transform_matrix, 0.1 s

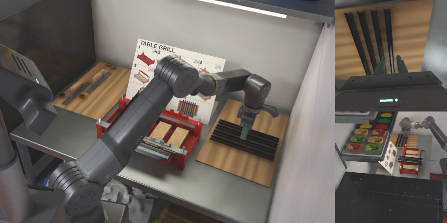R 523 -516 98, 0 0 -100, -96 27 0, 30. Base. Camera -506 -308 982, 78 8 -62, 15 -99 6
matrix: -0.273 -0.962 -0.002 0.523 -0.962 0.273 0.003 -0.516 -0.002 0.003 -1.000 0.098; gripper: 0.030
base: 0.000 0.000 0.000

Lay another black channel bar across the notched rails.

matrix: -0.280 -0.960 -0.002 0.522 -0.960 0.280 0.002 -0.516 -0.001 0.002 -1.000 0.055
